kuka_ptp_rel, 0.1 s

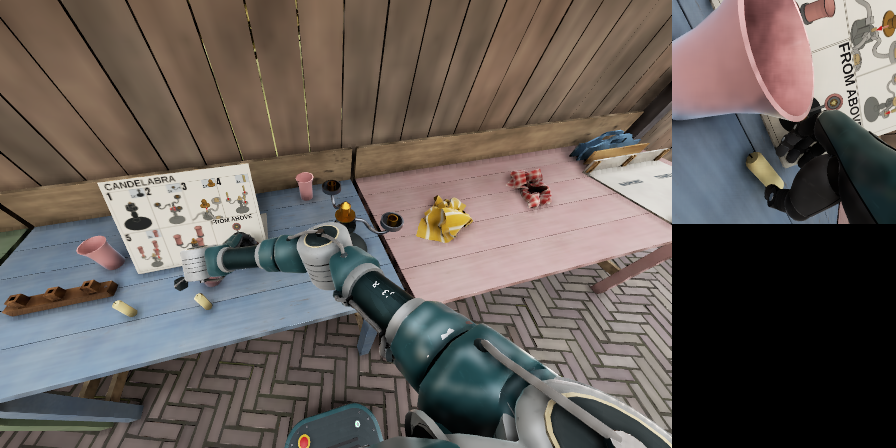R joints 68 -14 -101 52 -151 80 -120, 606 154 41, 11 -49 -86, 98 21 0, 34, tips 15 23 124, 21 71 125, 4 72 125, -13 72 122, -28 74 109. Torso joints 760. Base. Camera 131 -20 661, 66 -17 -74, -25 -97 0

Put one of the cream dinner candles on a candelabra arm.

PTP_REL {A1 -0.60, A2 -0.54, A3 -0.42, A4 -1.39, A5 -0.19, A6 -0.89, A7 0.09}
GRIP(34.0)
